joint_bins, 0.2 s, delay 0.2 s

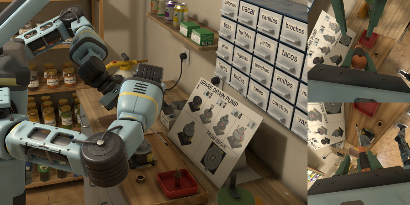R joints 97 49 -72 107 -78 72 112, 466 -138 311, 21 55 -81, -75 -44 -49, 53. L joints 123 10 -106 112 -119 61 -142, 440 -84 283, 64 -34 -69, -77 -31 -56, 32. Torso joints 518. Base. Camera 79 -1225 877, 32 85 -42, 94 -33 3

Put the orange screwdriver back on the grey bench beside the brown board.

125 129 127 129 126 125 127 122 128 128 128 128 128 128 128 0 128 128 128 128
